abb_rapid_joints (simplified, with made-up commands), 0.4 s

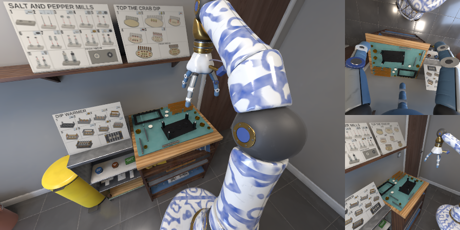R joints 17 10 33 57 -6 114 -77, 427 49 523, 0 0 -100, 0 100 0, 142, tips 0 -82 147, 71 41 147, -71 41 147. Torso joints 582. Base. Camera 24 149 755, 76 -1 -65, -2 -100 0
MoveAbsJ [17.1,10.5,32.7,56.6,-6.2,114.4,-77.4], v10, fine, tool0;
g_MoveTo 142.1;
Set_thumb [0.0,-81.8,146.7];
Set_index [70.7,40.8,146.7];
Set_middle [-70.7,40.8,146.7];
Set_torso [582.0];
Set_base [0.0,0.0,0.0];

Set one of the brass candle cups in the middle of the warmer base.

MoveAbsJ [17.1,10.4,32.7,56.6,-6.1,114.5,-77.3], v300, fine, tool0;
Set_base [66.5,6.6,6.8];
